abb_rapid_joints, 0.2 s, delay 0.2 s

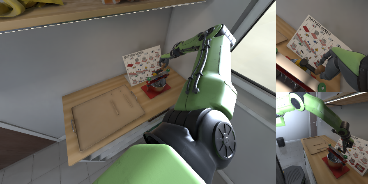R joints -56 111 57 29 115, 467 -650 222, -2 -1 -100, 100 -9 -2, 8, tips 5 30 125, 24 61 125, 7 45 70, -10 41 62. Torso joints 777. Base. Head -41 53. Camera 106 -49 725, 46 -40 -80, -65 -76 0
MoveAbsJ [-55.5,111.0,56.8,29.5,115.1], vmax, fine, tool0;
g_MoveTo 8.2;
Set_thumb [4.8,29.9,124.5];
Set_index [24.5,61.3,125.2];
Set_middle [6.9,45.0,69.5];
Set_ring [-9.9,41.0,62.0];
Set_torso [777.4];
Set_base [0.0,0.0,0.0];
Set_head [-40.8,52.7];

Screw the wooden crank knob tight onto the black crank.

MoveAbsJ [-55.6,111.1,56.9,29.5,115.2], vmax, fine, tool0;
g_MoveTo 0.0;
Set_thumb [19.0,44.4,119.6];
Set_index [18.0,48.7,120.3];
Set_middle [6.9,44.9,68.7];
Set_ring [-9.9,41.0,62.1];
